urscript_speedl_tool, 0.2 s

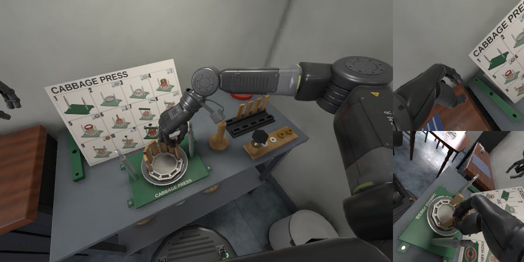R -64 433 299, -2 100 0, -92 -2 -40, 4, tips 15 38 124, 24 56 125, 7 57 125, -10 43 56, -22 42 51. L -516 316 323, 0 100 0, 23 0 -97, 29, tips 15 -25 124, 23 -69 125, 6 -69 125, -10 -40 66, -21 -39 60. Base. Head -9 49. Camera 573, 1 78 62, 100 -1 0

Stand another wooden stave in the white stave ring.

speedl(in_tool([0.001, -0.002, 0.052, -0.02, -0.01, 0.01]), a=5) # right
rq_move(255) # right
set_thumb([-0.003, -0.043, 0.020]) # right
set_index([0.003, 0.020, 0.009]) # right
set_middle([0.001, 0.017, 0.009]) # right
set_ring([0.000, 0.000, 0.000]) # right
set_little([0.000, 0.000, 0.000]) # right
speedl(in_tool([0.002, 0.000, -0.001, 0.00, 0.00, 0.00]), a=5) # left
rq_move(178) # left
set_thumb([0.000, 0.000, 0.000]) # left
set_index([0.000, 0.000, 0.000]) # left
set_middle([0.000, 0.000, 0.000]) # left
set_ring([0.000, 0.000, 0.000]) # left
set_little([0.000, 0.000, 0.000]) # left
set_base([0.000, 0.000, 0.00])
set_head([0.00, 0.00])
